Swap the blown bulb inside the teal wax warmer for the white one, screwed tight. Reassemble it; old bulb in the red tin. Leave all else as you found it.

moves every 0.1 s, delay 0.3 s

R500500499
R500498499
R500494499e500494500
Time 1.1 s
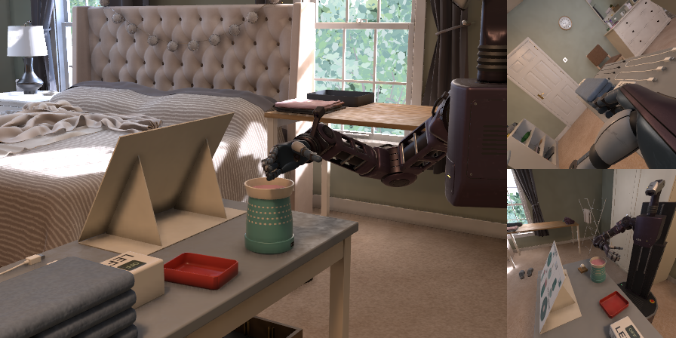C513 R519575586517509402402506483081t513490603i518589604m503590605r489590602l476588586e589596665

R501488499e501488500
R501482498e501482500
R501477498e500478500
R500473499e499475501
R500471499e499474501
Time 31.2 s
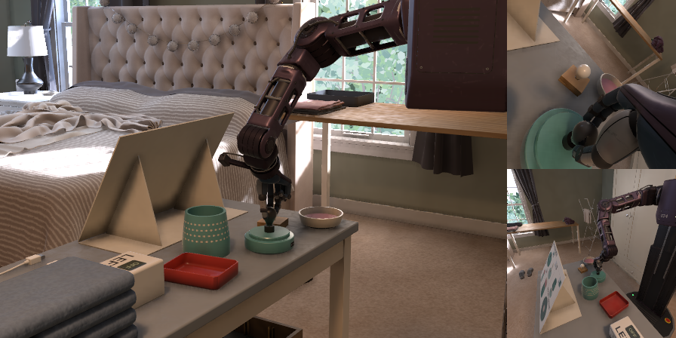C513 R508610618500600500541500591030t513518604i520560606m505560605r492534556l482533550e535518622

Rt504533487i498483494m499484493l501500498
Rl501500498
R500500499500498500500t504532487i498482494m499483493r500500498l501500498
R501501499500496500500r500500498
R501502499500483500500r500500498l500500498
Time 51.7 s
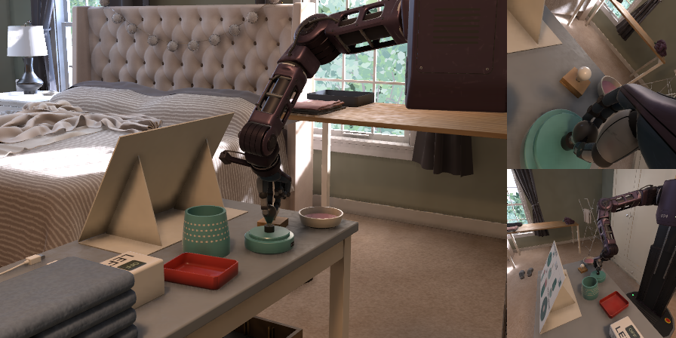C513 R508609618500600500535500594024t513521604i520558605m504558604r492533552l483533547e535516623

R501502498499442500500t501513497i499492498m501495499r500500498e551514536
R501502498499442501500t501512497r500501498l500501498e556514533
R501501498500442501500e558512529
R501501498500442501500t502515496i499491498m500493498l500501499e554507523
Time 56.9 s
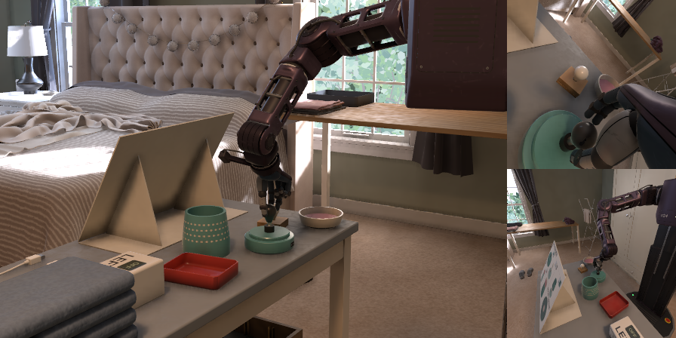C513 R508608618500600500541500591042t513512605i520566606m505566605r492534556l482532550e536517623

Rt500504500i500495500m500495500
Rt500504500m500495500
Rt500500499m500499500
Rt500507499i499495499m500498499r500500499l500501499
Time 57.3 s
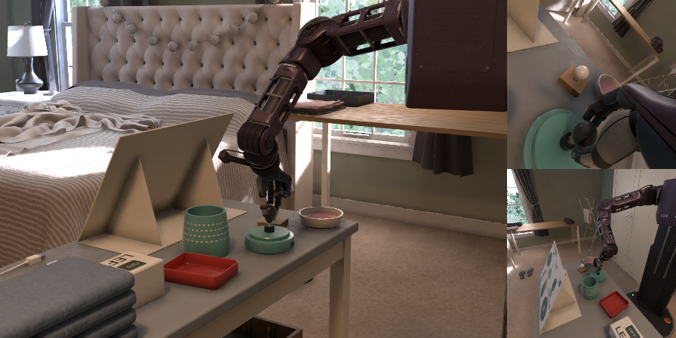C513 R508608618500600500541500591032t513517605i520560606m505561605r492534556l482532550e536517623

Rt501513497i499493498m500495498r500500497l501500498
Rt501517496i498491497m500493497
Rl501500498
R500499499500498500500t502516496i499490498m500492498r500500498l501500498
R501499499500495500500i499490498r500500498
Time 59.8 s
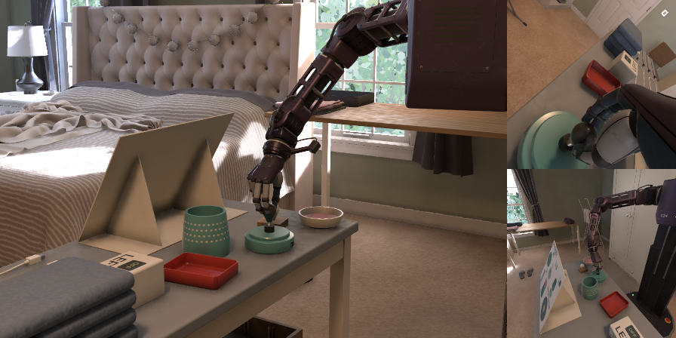C513 R508608617500600500454500411025t513519604i520556606m505557605r491535547l482535543e560512641

R500500498500457500500t501507499i500497499m500498499
R500500498500478499500t501500500i500501500m499500500
R500500498500494499500t500497500i500502500m499502500
Rt500496500i500504500m500504500
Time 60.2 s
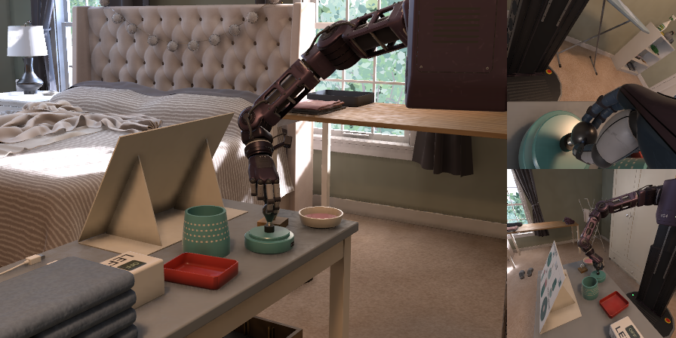C513 R508608618500600500528500404026t513519604i520557606m505558605r491536547l482535543e548520633

Rt500493500i500509500m500508500r500499502l500500501
Rt500494500i500507500r500499503l500499503
Rt500497500r500498506l501498504
Rm501501501r500500504l501499504
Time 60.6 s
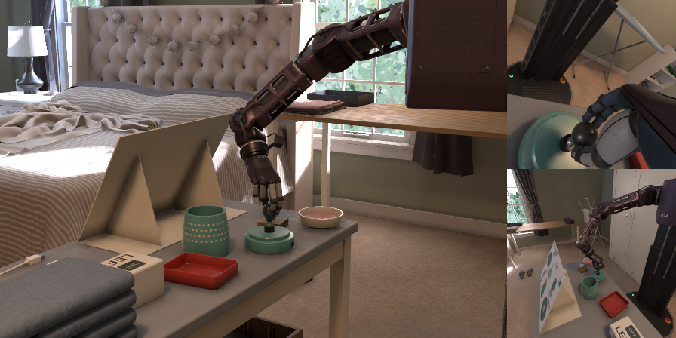C513 R508608618501600500538499408032t513516605i521561606m505561605r491536547l482535543e544521630

R501499499500513500500t500501500m501500500r500500502l500500503
R501500499501534500500r500500502l500500502
R501500499501550501500
R501499499500556501500l500500501
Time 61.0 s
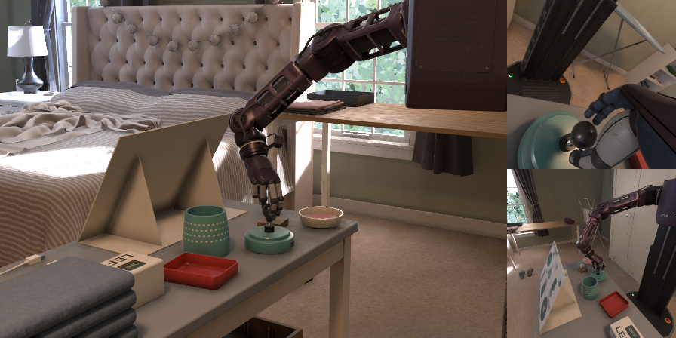C513 R508608617501600500537499407042t513512605i521566606m505566605r492534552l482533547e544521630

R500499499500557501500r500500502l500500501
R500499498500557500500
R500499498500556500500
R500499498500556501500
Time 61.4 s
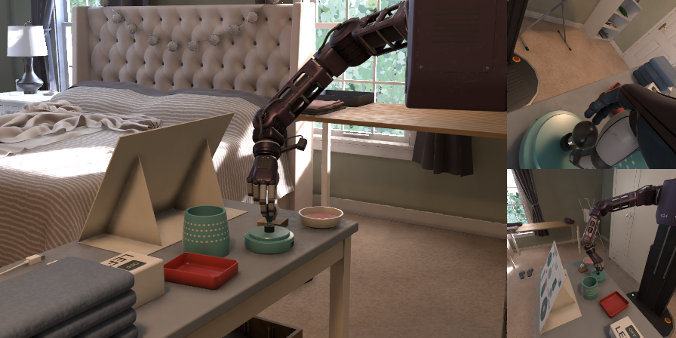C513 R508608618501600500473501404041t513512605i520566606m505566605r492534554l482533549e556518638

R499499498500556501500
R499499499500556501500e498494500
R501500500501543500500
R504501501501522499500
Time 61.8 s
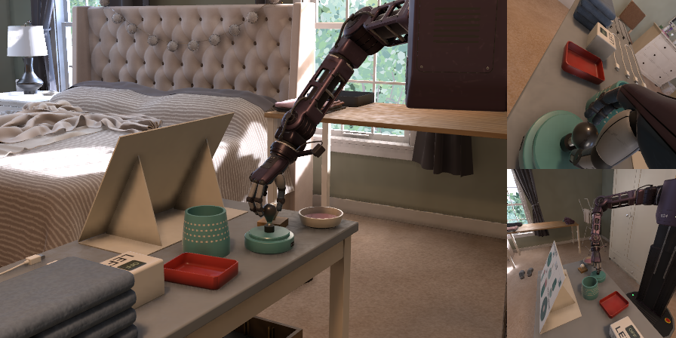C513 R508608617501600500414501449041t513512605i520566606m505566605r492534555l482533550e564512643

hold
hold
hold
hold
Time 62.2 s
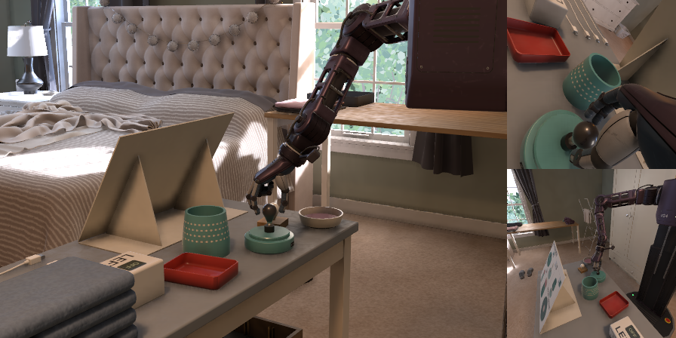C513 R508608618501600500400501495041t513512605i520566606m505566605r492534555l482533550e563511643

hold
R499500499e504504501
R498500500500500501500t499505500i499494500m500495500
hold
Rt500505500i500494500
Rt500504500i500494500m500496500
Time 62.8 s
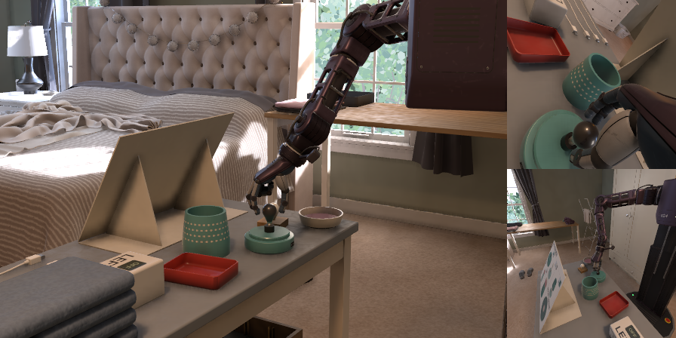C513 R508608618501600500400501495041t513512605i520566606m505566605r492534555l482533550e564511643

Rt500504500m500496500
Rt500501500i500498500
Rt501506499i500497499m500499500
Rt501513497i499494498m500497499r500500498l501500498
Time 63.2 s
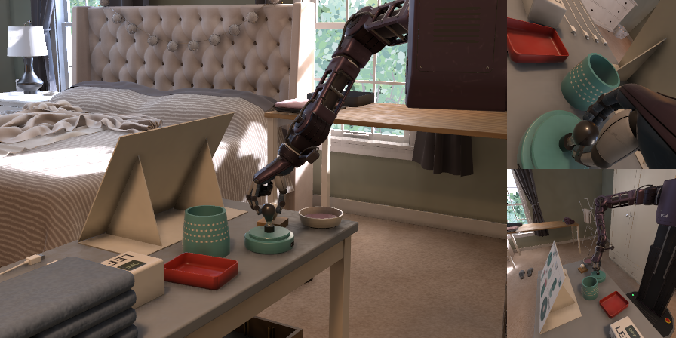C513 R507609618500600500400500495030t513517605i520560606m505561605r492534555l482533550e565512643

R501499499t502518496i499492498m500494498
R501494499t501516496r500500498
R500490499t501516496i499490498m499492498r500500498l501500498
R500491499m499492497r500500498
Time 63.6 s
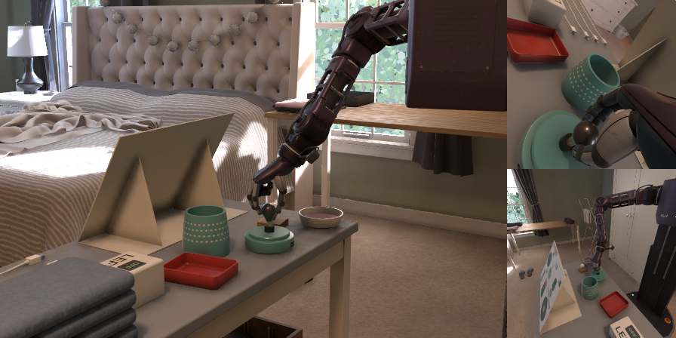C513 R507609618500600500400500495028t513519605i520558605m505559605r492534555l482533549e565512643

Rr500500498l500500498
Rr500500498l500500498
hold
Rm500493498r500500498l500500498
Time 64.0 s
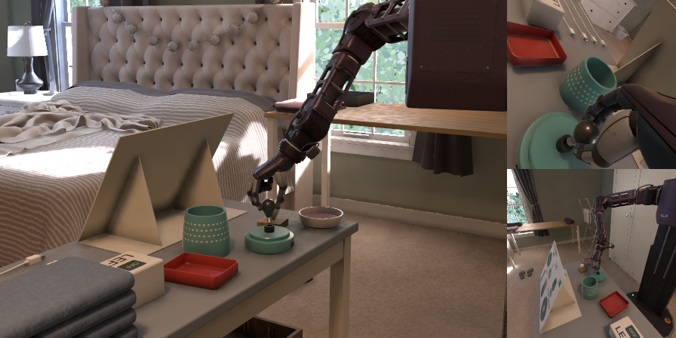C513 R507606618500600500400500495026t512520604i520558606m505559605r492534552l483533547e565510643

R500494498e505498502
R499484498501499500500e509492504
R494481490501495502500r500501498l500501499e506493503
R485487478502488505500e498504499
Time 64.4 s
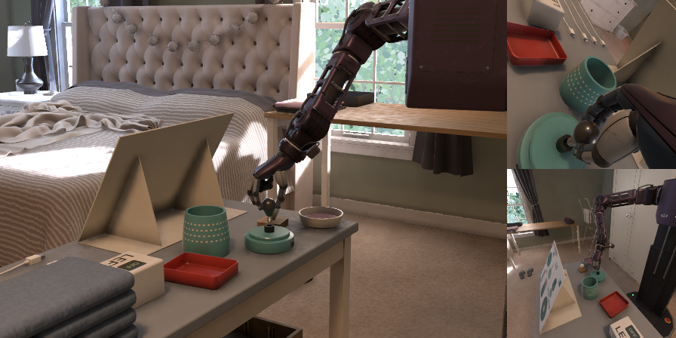C513 R507606618500600500400500495026t512520604i520557606m505558605r492534550l482533544e565510643

R476496465504481508500e490515495
R470501458505477510500
R468504455505475511500
R467504454505474512500
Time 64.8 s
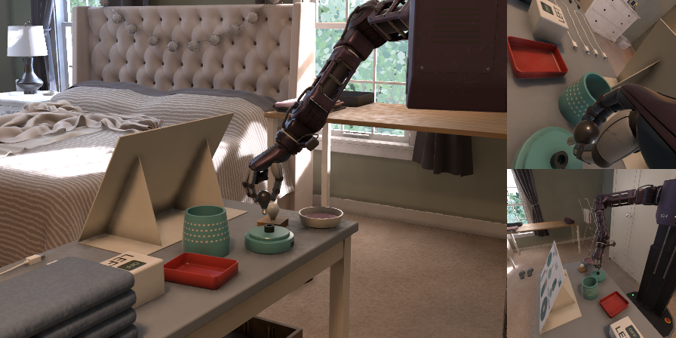C513 R503600613496600502401496485026t512520604i520557606m505558605r492535548l482534543e567509644

R468504454505474512500
R468504454505474512500
R469504455505475511500
R471504459505477511500
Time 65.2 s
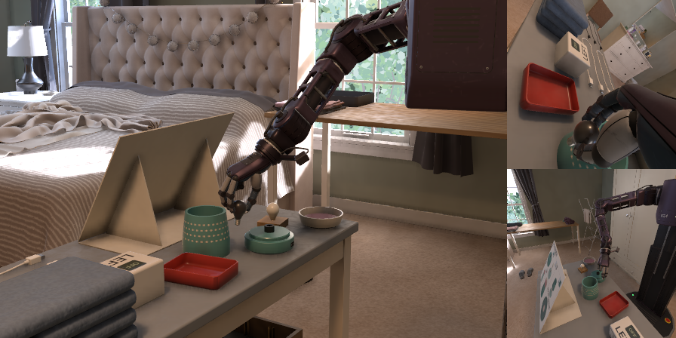C513 R490602596480598505414485452026t512520604i520557606m505558605r492535548l482534543e557516639

R476503466504481509500
R483502474503486507500
R490501484502491504500
R496500492
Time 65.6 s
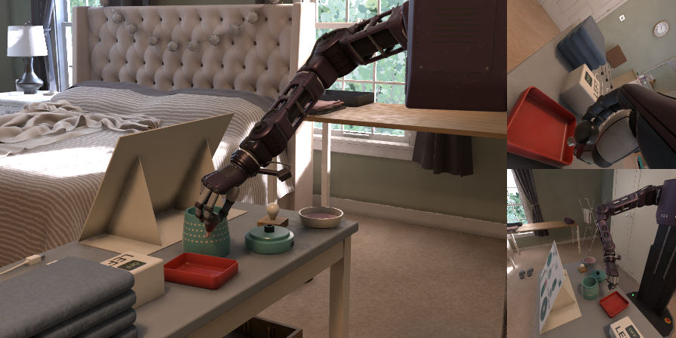C513 R477603580465593503437478426026t512520604i520557606m505558605r492535548l482534543e546524630

hold
hold
hold
R500510499
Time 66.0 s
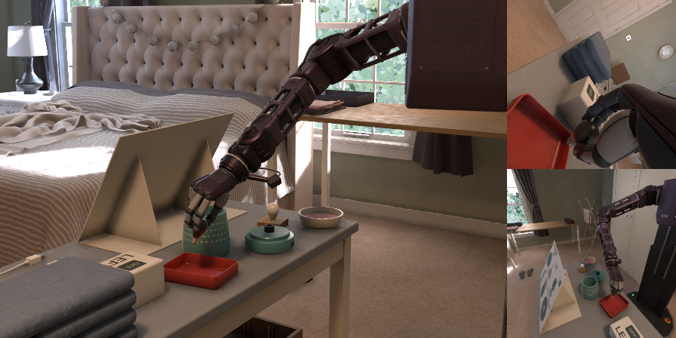C513 R473604574460592501446477419026t512520604i520557606m505558605r492535548l482534543e542527626

R499520500
R499528500
R498530500
R499528499
R500522498
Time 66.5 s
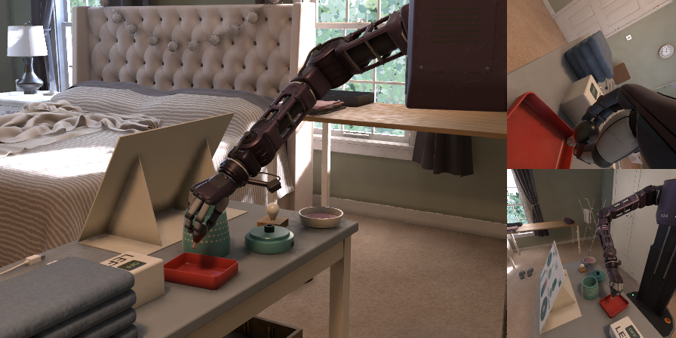C513 R473607574460592501446477419026t512520604i520557606m505558605r492535548l482534543e543531624

R504515496
R507510494
R509507492
R508508492
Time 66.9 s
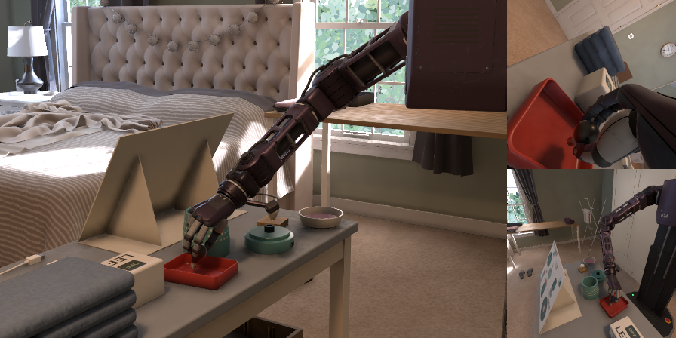C513 R472618574460592500446477419026t512520604i520557606m505558605r492535548l482534543e545541620

R506509492t502514496m500494498r500501499l500501500
R505509493t501504499m500498500
Rt500501500i500499500m500501500r499500500
R502502497t500498500i500501500m500503500r500499501l500499500
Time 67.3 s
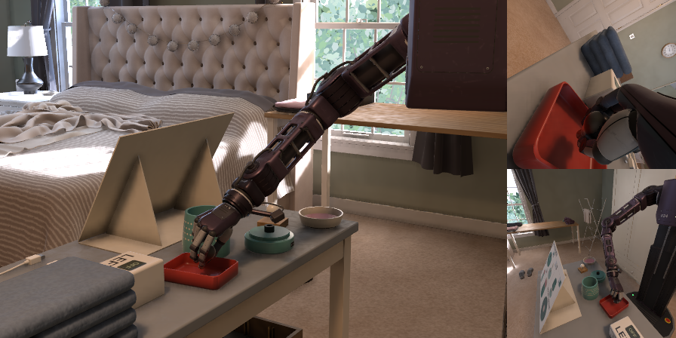C513 R475622572460592501446477419010t513530602i520552604m505552603r492535548l482534543e547545618

Rt500496500i500503500m500505500
Rt500494500i500505500m500506500
Rt500488501i500512500m500510501r500499502l500500501
Rt500489502m500509502r500499505l501499505
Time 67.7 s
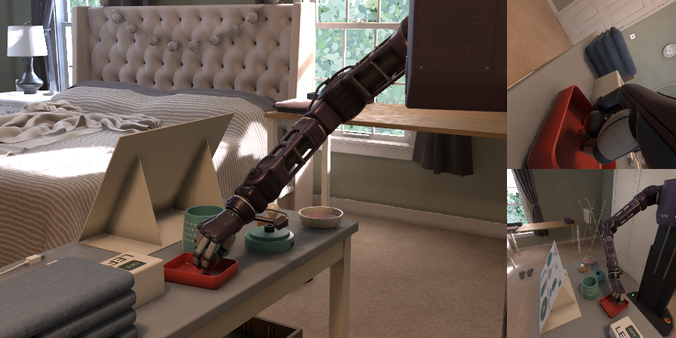C513 R476624570460592501446477419012t512529603i520553605m505553603r491535547l482535543e548547617

Rt500491502
Rt500495501i500503501l500500503
Rt500497500m500501500r500500502l500500501
Rr500500502l500500501
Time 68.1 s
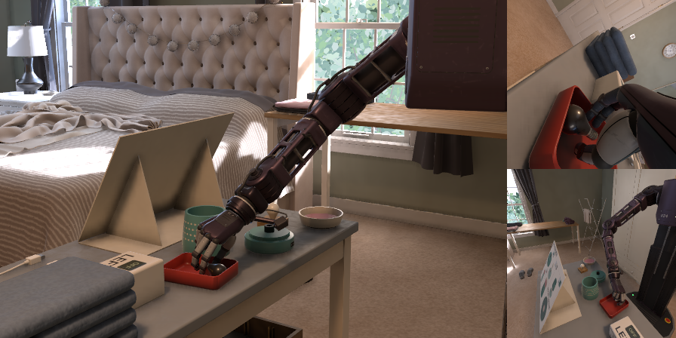C513 R476624570460592501446477419032t512518604i520563605m505563604r492533550l482534545e548547617

hold
Rl500500501
Rr500501501l500500501
Rl500500501
